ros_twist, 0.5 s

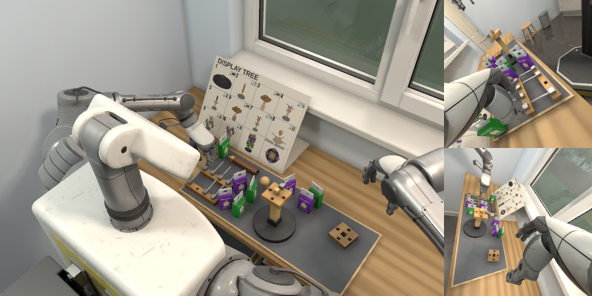R 568 -242 353, 0 0 -100, 64 77 0, 81, tips 11 2 134, 26 100 135, 7 100 135, -11 44 71. L 569 355 77, 1 0 -100, -1 100 0, 10, tips 15 -32 135, 17 -70 136, 7 -47 80, -11 -43 71. Base. Camera -141 -380 1192, 51 47 -72, 63 -77 -5

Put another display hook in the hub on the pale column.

right_twist: {linear: {x: 0.000, y: 0.000, z: 0.000}, angular: {x: 0.00, y: 0.00, z: 0.00}}
right_gripper: {position: 0.082}
right_thumb: {thumb_x: 0.000, thumb_y: 0.000, thumb_z: 0.000}
right_index: {index_x: 0.000, index_y: 0.000, index_z: 0.000}
right_middle: {middle_x: 0.000, middle_y: 0.000, middle_z: 0.000}
right_ring: {ring_x: 0.000, ring_y: 0.000, ring_z: 0.000}
left_twist: {linear: {x: 0.000, y: -0.003, z: -0.052}, angular: {x: 0.00, y: -0.02, z: 0.00}}
left_gripper: {position: 0.010}
left_thumb: {thumb_x: 0.000, thumb_y: 0.000, thumb_z: 0.000}
left_index: {index_x: 0.000, index_y: 0.000, index_z: 0.000}
left_middle: {middle_x: 0.000, middle_y: 0.000, middle_z: 0.000}
left_ring: {ring_x: 0.000, ring_y: 0.000, ring_z: 0.000}
cmd_vel: {linear: {x: 0.000, y: 0.000}, angular: {z: 0.000}}
